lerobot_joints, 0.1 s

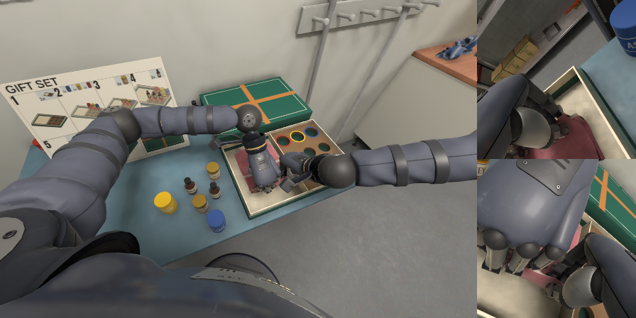R joints 102 35 -127 128 35 -48 84, 428 -60 46, 0 0 -100, 81 58 0, 0, tips 14 37 125, 21 51 126, 4 52 126, -12 47 121, -28 49 109. L joints 70 29 -84 104 106 -74 -78, 375 13 46, 6 -8 -99, 82 58 0, 0, tips 15 -37 125, 21 -52 126, 3 -50 127, -12 -47 122, -27 -49 110. Torso joints 730. Base. Head 14 55. Camera 120 17 550, 56 14 -82, 24 -97 0
{"right_j1.pos": 101.9, "right_j2.pos": 35.2, "right_j3.pos": -126.8, "right_j4.pos": 128.4, "right_j5.pos": 35.2, "right_j6.pos": -47.5, "right_j7.pos": 83.8, "right_grip.pos": 0, "right_thumb_x.pos": 13.9, "right_thumb_y.pos": 36.6, "right_thumb_z.pos": 124.8, "right_index_x.pos": 21.3, "right_index_y.pos": 51.2, "right_index_z.pos": 125.6, "right_middle_x.pos": 3.5, "right_middle_y.pos": 52.3, "right_middle_z.pos": 125.6, "right_ring_x.pos": -12.5, "right_ring_y.pos": 46.8, "right_ring_z.pos": 121.4, "right_little_x.pos": -27.6, "right_little_y.pos": 49.1, "right_little_z.pos": 109.3, "left_j1.pos": 69.5, "left_j2.pos": 29.3, "left_j3.pos": -84.0, "left_j4.pos": 103.6, "left_j5.pos": 105.9, "left_j6.pos": -74.4, "left_j7.pos": -78.0, "left_grip.pos": 0, "left_thumb_x.pos": 15.3, "left_thumb_y.pos": -36.6, "left_thumb_z.pos": 125.2, "left_index_x.pos": 20.8, "left_index_y.pos": -52.1, "left_index_z.pos": 126.0, "left_middle_x.pos": 3.2, "left_middle_y.pos": -50.2, "left_middle_z.pos": 127.1, "left_ring_x.pos": -12.2, "left_ring_y.pos": -47.1, "left_ring_z.pos": 121.8, "left_little_x.pos": -27.2, "left_little_y.pos": -48.9, "left_little_z.pos": 109.7, "t1.pos": 729.6, "forward.pos": 0.0, "left.pos": 0.0, "turn_left.pos": 0.0, "pan.pos": 14.1, "tilt.pos": 55.0}

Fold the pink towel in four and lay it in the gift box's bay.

{"right_j1.pos": 101.5, "right_j2.pos": 35.4, "right_j3.pos": -126.9, "right_j4.pos": 128.6, "right_j5.pos": 34.7, "right_j6.pos": -47.7, "right_j7.pos": 83.9, "right_grip.pos": 0, "right_thumb_x.pos": 16.6, "right_thumb_y.pos": 57.2, "right_thumb_z.pos": 117.0, "right_index_x.pos": 20.3, "right_index_y.pos": 41.6, "right_index_z.pos": 121.9, "right_middle_x.pos": 4.5, "right_middle_y.pos": 46.8, "right_middle_z.pos": 123.0, "right_ring_x.pos": -12.5, "right_ring_y.pos": 46.8, "right_ring_z.pos": 121.4, "right_little_x.pos": -27.3, "right_little_y.pos": 49.3, "right_little_z.pos": 109.2, "left_j1.pos": 69.2, "left_j2.pos": 29.1, "left_j3.pos": -84.2, "left_j4.pos": 103.9, "left_j5.pos": 105.5, "left_j6.pos": -74.0, "left_j7.pos": -77.8, "left_grip.pos": 0, "left_thumb_x.pos": 16.7, "left_thumb_y.pos": -57.4, "left_thumb_z.pos": 117.5, "left_index_x.pos": 19.9, "left_index_y.pos": -41.2, "left_index_z.pos": 121.7, "left_middle_x.pos": 5.0, "left_middle_y.pos": -41.4, "left_middle_z.pos": 123.1, "left_ring_x.pos": -12.1, "left_ring_y.pos": -47.8, "left_ring_z.pos": 121.8, "left_little_x.pos": -27.1, "left_little_y.pos": -48.8, "left_little_z.pos": 109.7, "t1.pos": 729.6, "forward.pos": -0.1, "left.pos": 0.0, "turn_left.pos": 0.0, "pan.pos": 14.0, "tilt.pos": 55.0}
